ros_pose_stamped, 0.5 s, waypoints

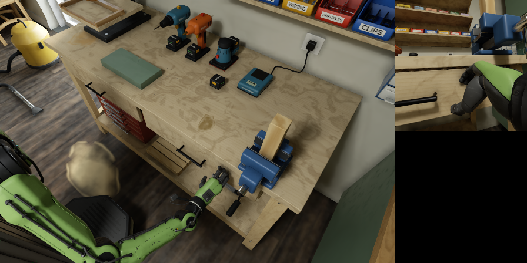R 545 -467 779, 77 39 -51, 64 -47 61, 64, tips 15 5 124, 21 83 125, 4 85 124, -12 89 121. Camera 164 -702 1651, 47 38 -80, 63 -78 -1
pose: {position: {x: 0.5447, y: -0.4669, z: 0.7789}, orientation: {x: 0.701, y: 0.511, z: 0.491, w: 0.081}}
gripper: {position: 0.0635}
thumb: {thumb_x: 0.0153, thumb_y: 0.0053, thumb_z: 0.1240}
index: {index_x: 0.0213, index_y: 0.0829, index_z: 0.1252}
middle: {middle_x: 0.0044, middle_y: 0.0848, middle_z: 0.1242}
ring: {ring_x: -0.0123, ring_y: 0.0886, ring_z: 0.1212}

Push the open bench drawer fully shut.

pose: {position: {x: 0.4908, y: -0.4617, z: 0.7919}, orientation: {x: 0.655, y: 0.590, z: 0.472, w: 0.022}}
gripper: {position: 0.0730}
thumb: {thumb_x: 0.0153, thumb_y: 0.0052, thumb_z: 0.1240}
index: {index_x: 0.0205, index_y: 0.0922, index_z: 0.1250}
middle: {middle_x: 0.0036, middle_y: 0.0913, middle_z: 0.1256}
ring: {ring_x: -0.0123, ring_y: 0.0887, ring_z: 0.1212}
